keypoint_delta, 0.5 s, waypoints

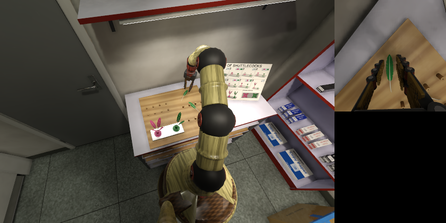R 180 840 753, 0 100 0, 89 0 -46, 32. Camera 897, 0 85 52, 100 0 0

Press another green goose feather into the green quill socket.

R500508498499500503499500503
